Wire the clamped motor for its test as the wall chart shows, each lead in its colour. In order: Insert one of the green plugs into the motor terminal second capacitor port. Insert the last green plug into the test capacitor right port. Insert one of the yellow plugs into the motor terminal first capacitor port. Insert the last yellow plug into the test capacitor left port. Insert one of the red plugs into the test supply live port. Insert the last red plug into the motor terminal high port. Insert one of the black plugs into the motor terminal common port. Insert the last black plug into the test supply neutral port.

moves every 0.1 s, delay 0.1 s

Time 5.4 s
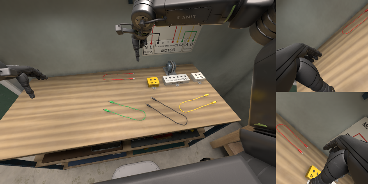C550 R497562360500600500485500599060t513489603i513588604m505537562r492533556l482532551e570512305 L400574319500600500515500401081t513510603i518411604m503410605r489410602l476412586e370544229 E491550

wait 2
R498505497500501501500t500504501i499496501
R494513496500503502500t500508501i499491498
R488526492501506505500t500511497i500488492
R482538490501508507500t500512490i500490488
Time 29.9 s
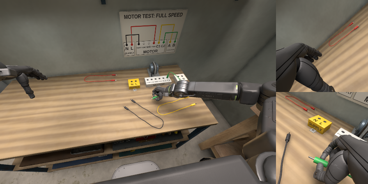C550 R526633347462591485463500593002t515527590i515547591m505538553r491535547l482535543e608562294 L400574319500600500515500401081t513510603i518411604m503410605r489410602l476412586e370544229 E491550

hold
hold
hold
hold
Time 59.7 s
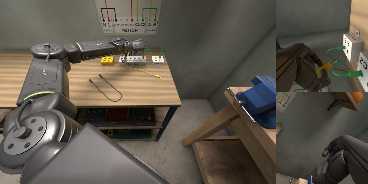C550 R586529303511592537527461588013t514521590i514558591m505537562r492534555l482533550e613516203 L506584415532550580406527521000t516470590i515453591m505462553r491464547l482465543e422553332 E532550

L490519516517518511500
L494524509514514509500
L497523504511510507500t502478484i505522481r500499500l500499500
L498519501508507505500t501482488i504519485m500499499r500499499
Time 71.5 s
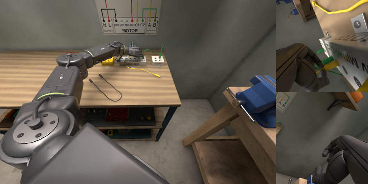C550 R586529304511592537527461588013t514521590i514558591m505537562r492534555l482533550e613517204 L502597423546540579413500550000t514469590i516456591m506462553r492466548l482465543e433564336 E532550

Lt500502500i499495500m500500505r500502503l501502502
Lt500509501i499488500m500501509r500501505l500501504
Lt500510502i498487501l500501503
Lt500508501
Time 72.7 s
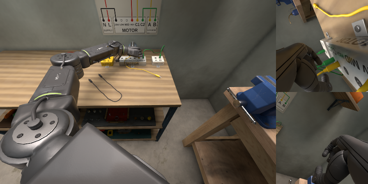C550 R586529303511592537527461588013t514521590i514558591m505537562r492534555l482533550e613516203 L501596420545541579413500550013t514479591i514443592m506463562r491467555l482467550e429563334 E532550

L481466466
L483467469
L487473476
L493483485
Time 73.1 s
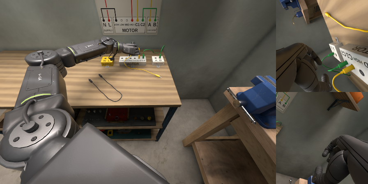C550 R586529303511592537527461588013t514521590i514558591m505537562r492534555l482533550e613516203 L495586410545540579413499550013t514479591i514443592m506463562r491467555l482467550e416557328 E532550

hold
hold
hold
hold
hold
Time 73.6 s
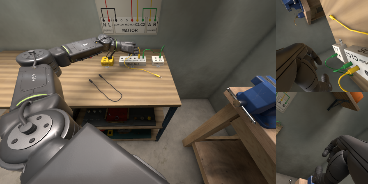C550 R586529303511592537527461588013t514521590i514558591m505537562r492534555l482533550e613516203 L494583408546541579413500550013t514479591i514443592m506463562r491467555l482467550e412555326 E532550

hold
L500498499
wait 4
L503496500499498497500
L509488502498496492500
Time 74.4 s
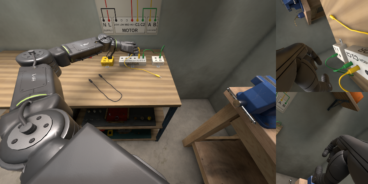C550 R586529303511592537527461588013t514521590i514558591m505537562r492534555l482533550e613516203 L494583408546541579413500550013t514479591i514443592m506463562r491467555l482467550e412555326 E532550

L517477507496491484500
L525465512492486476500
L530457517487481468500
L531455520480475462500
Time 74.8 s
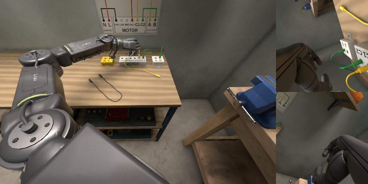C550 R586529303511592537527461588013t514521590i514558591m505537562r492534555l482533550e613516203 L498577410545538581411514543013t514479591i514443592m506463562r491467555l482467550e414556327 E532550

L527461522472471458500
L523475521462468458500e524510513
L521495515452468461500e525513512
L523517503442471467500e528518512
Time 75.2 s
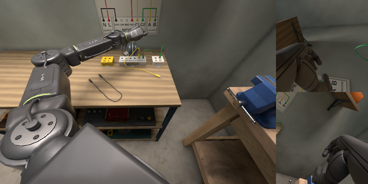C550 R586529303511592537527461588013t514521590i514558591m505537562r492534555l482533550e613516203 L507564417537543582420560505013t514479591i514443592m506463562r491467555l482467550e420558330 E532550

L527537485435477474500e527520510
L531548465432484482500e527520509
L533550447433492490500e525518507
L532543434439499498500e524516506
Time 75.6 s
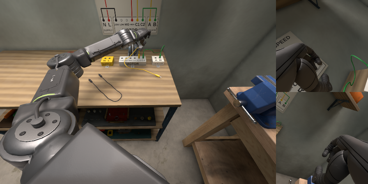C550 R586529303511592537527461588013t514521590i514558591m505537562r492534555l482533550e613516203 L515574415537578551450563440013t514479591i514443592m506463562r491467555l482467550e428564334 E532550

L526533430447505503500e521512505
L519522435458509505500e517509504
L512512448470509505500e513506503
L506505466481507504500
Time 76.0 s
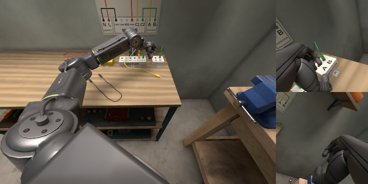C550 R586529303511592537527461588013t514521590i514558591m505537562r492534555l482533550e613516203 L524587393538593495449516415013t514479591i514443592m506463562r491467555l482467550e434568335 E532550

L503501482
hold
hold
hold
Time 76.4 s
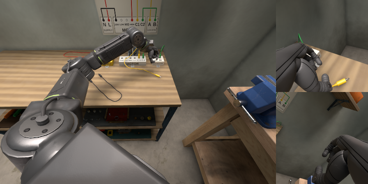C550 R586528303511592537527461588013t514521590i514558591m505537562r492534555l482533550e613516203 L526588383534591477444500417013t514479591i514443592m506463562r491467555l482467550e436569336 E532550

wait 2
L499505499
L499510499
L499519499
L500526499
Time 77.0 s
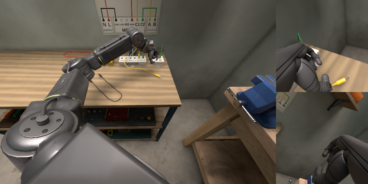C550 R586528303511592537527461588013t514521590i514558591m505537562r492534555l482533550e613516203 L526590383533591477444500417013t514479591i514443592m506463562r491467555l482467550e436569335 E532550

L500532499
L500532499
L500528499
L499521499
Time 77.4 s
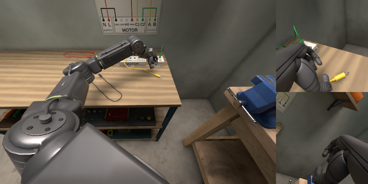C550 R586528303511592537527461588013t514521590i514558591m505537562r492534555l482533550e613516203 L526599383533591477444500417013t514479591i514443592m506463562r491467555l482467550e435573334 E532550

L499512499
hold
L500501499
hold
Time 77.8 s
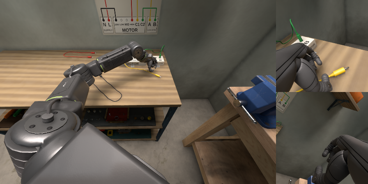C550 R586528303511592537527461588013t514521590i514558591m505537562r492534555l482533550e613516203 L526605383533591477444500417013t514479591i514443592m506463562r491467555l482467550e435575333 E532550

hold
L502501498t500498499i500502499
L504505496500501500500t500494498i501505498m500500499r500499499l501500499
L509510493500502500500t500498499i500502499m499500500r500499500l501500500
L512514490t500501501i500499501m500500501
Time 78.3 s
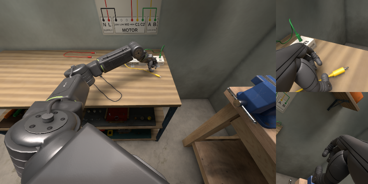C550 R586528303511592537527461588013t514521590i514558591m505537562r492534555l482533550e613516203 L526605383533591477444500417010t514477590i515445591m506463562r491466555l482467549e435576334 E532550

L513516490500502500500m500500501r500500501
L511517491500502500500
L508516493
L504513495
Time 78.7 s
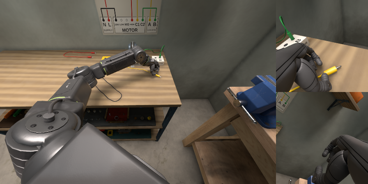C550 R586528303511592537527461588013t514521590i514558591m505537562r492534555l482533550e613516203 L530610380533592476442500419011t514477590i515444592m505463562r491466555l482467550e437578333 E532550

L502509497
L500507499
hold
hold
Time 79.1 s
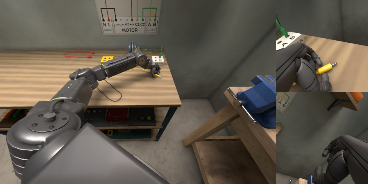C550 R586528303511592537527461588013t514521590i514558591m505537562r492534555l482533550e613516203 L531614379533591476441500419011t514478591i515444592m505463562r491466556l482467550e438580333 E532550

hold
Lt500495500i500505500
hold
Li500505500
Li501505500
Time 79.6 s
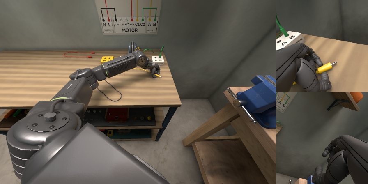C550 R586528303511592537527461588013t514521590i514558591m505537562r492534555l482533550e613516203 L531615380533591476441500419007t515475590i515447592m505463562r491466556l482467550e438580333 E532550

Li501505500
Lt500498500i500501500
Lt500498498i500503498m500500499r500500499
Lt500494496i501507495m500500497r500500497l500500498
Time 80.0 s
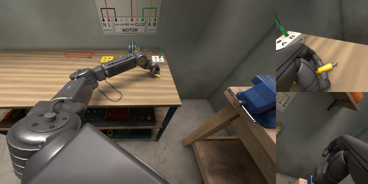C550 R586528303511592537527461588013t514521590i514558591m505537562r492534555l482533550e613516203 L531615380533591476441500419003t515473591i515451592m505463562r491466556l482467550e438580333 E532550

Lt501492496i502509495
Lt501496499i501505498m500500497l500500498
L500498499m500500497r500500498l501500498
L500496499r500500498
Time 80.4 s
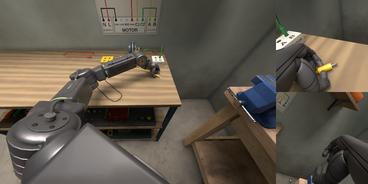C550 R586528303511592537527461588013t514521590i514558591m505537562r492534555l482533550e613516203 L531615380533591476441500419002t515472589i516452591m505463559r491466553l482467548e438580333 E532550

L500489499m500500497r500500498l500500498
L500479499r500500498l500500498
L499472499
L499469499m500500498r500499498l500499498
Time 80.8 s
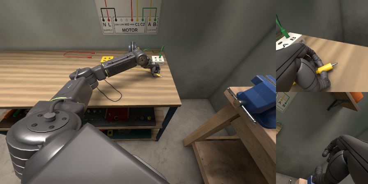C550 R586528303511592537527461588013t514521590i514558591m505537562r492534555l482533550e613516203 L531612379533591476441500419002t515473590i516452591m505463556r492467550l482467545e438579333 E532550

L499475499
L500485499
Lm500499499r500499499l500499499
L500497499
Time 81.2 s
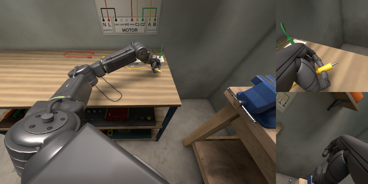C550 R586528303511592537527461588013t514521590i514558591m505537562r492534555l482533550e613516203 L531604380533591476441500419002t515473590i516452591m505463554r492466549l482466543e438576334 E532550

hold
hold
L500496501503502500500t501492496i501508496r500499500
L500492504506504501500t501488494i502511494
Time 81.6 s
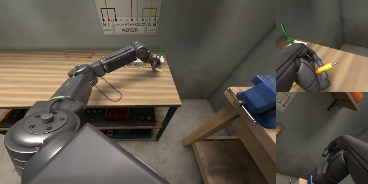C550 R586528303511592537527461588013t514521590i514558591m505537562r492534555l482533550e613516203 L531603380533591476441500419003t515473590i516452591m505462553r492465548l482465543e438576334 E532550

L501485508511507503500r500499499e504490504
L501479512516510504500t501487494i502512494
L502472516522513505500
L502467519526515506500t502487494
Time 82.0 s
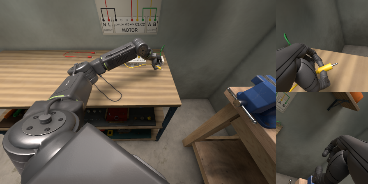C550 R586528303511592537527461588013t514521590i514558591m505537562r492534555l482533550e613516203 L531599383528595485435508425002t514472590i517453591m505462553r492464547l482465543e439574335 E532550

L502467521529517507500t503486493i502513492
L502469523530518508500t503483490i502515489
L501475524531518508500t503481488i503517487
L501481525531518508500t504479486i505519486
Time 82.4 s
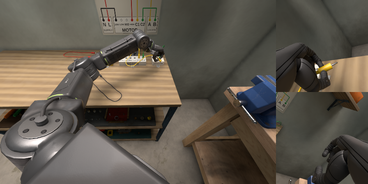C550 R586528303511592537527461588013t514521590i514558591m505537562r492534555l482533550e613516203 L532589391520597512421523444001t515472590i516453591m505462553r492464547l482465543e441569337 E532550

L501488525530518507500t504477484i505521483
L501493525530518507500t504475482i506522481
L501496526530518507500
L501497526531518507500
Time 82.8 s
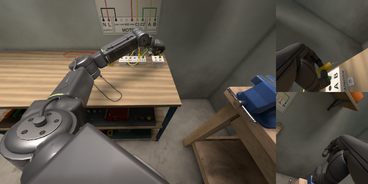C550 R586528303511592537527461588013t514521590i514558591m505537562r492534555l482533550e613516203 L532585400518590540409531471001t516471590i516453591m505462553r492464547l482465543e442568337 E532550

L501498526531518508500
L500499526531518508500
L500499527531518508500
L500499527531518507500
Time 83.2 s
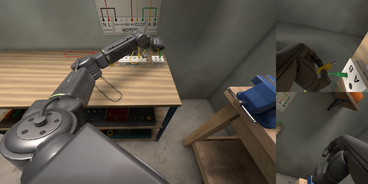C550 R586528303511592537527461588013t514521590i514558591m505537562r492534555l482533550e613516203 L533584410522574564404528501000t516471590i516453591m505462553r492464547l482465543e444568337 E532550

L500501526530518507500
L499504524529517507500
L499510520527515507500t503477484i506522482m500500499
L499516516524514506500t502481488i504518486r499499499
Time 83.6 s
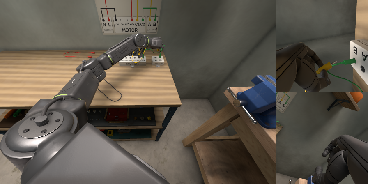C550 R586528303511592537527461588013t514521590i514558591m505537562r492534555l482533550e613516203 L533584419531552580405515527000t516471590i516453591m505462553r492464547l482465543e448571337 E532550

L499523510520511505500t501485492i503515491m500499498l500499499
L499525505515509504500t501489494i503512493
L499522501511506503500m500499500
L499516499507504502500m500500501l500501501
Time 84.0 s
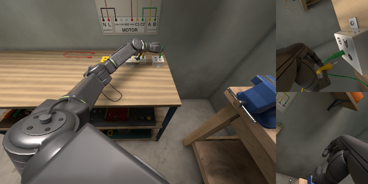C550 R586528303511592537527461588013t514521590i514558591m505537562r492534555l482533550e613516203 L534591423540536584409503541002t515472590i515453592m505461551r491463546l481464542e453577336 E532550

L500510499
hold
L499501499501500500500
hold
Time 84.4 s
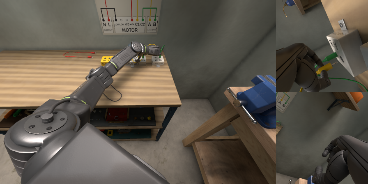C550 R586528303511592537527461588013t514521590i514558591m505537562r492534555l482533550e613516203 L534594423541533585410500544002t515472590i515453592m505461552r491463546l481465543e455580335 E532550

hold
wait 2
L500500499
L500501498
L501503498
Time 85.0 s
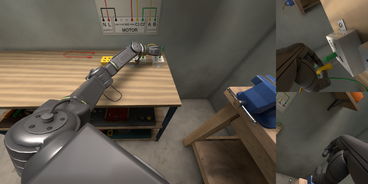C550 R586528303511592537527461588013t514521590i514558591m505537562r492534555l482533550e613516203 L534594423541533585410500544002t515472590i515453592m505461552r491463546l481465543e455580335 E532550

L501503498
L500504499
L500504499
L500505499
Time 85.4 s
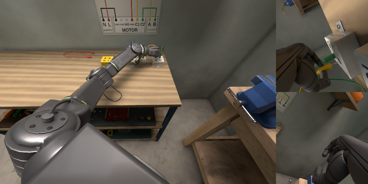C550 R586528303511592537527461588013t514521590i514558591m505537562r492534555l482533550e613516203 L534596423541533585410500544002t515472590i515453592m505461552r491463546l481465543e455581335 E532550

L500505498
hold
hold
hold
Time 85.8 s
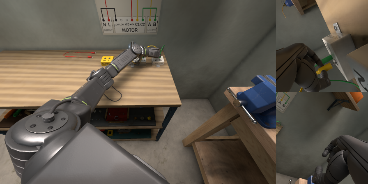C550 R586528303511592537527461588013t514521590i514558591m505537562r492534555l482533550e613516203 L534597423541533585410500544002t515472590i515453592m505461552r491463546l481465543e455582335 E532550

L500501499
L499502500
L499504500
L499506500t502485492i504514490r500501501l501500500
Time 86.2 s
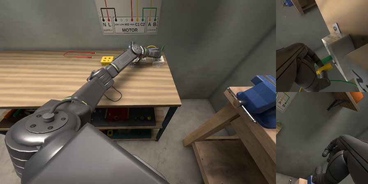C550 R586528303511592537527461588013t514521590i514558591m505537562r492534555l482533550e613516203 L534598423541532585410500544002t515472590i515453592m505461552r491463546l481465543e456582335 E532550

L499509500t502483491i504516488
L498511500t503480489i505518486
L498511501t504478487i505520484
L498512501t505476484i506522481
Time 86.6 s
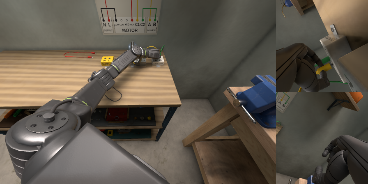C550 R586528303511592537527461588013t514521590i514558591m505537562r492534555l482533550e613516204 L534599424541532585410500544001t514471590i516453591m505461552r491464547l482465543e457583335 E532550

Lt505475483i506523480
hold
Lt505476484
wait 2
L499503501
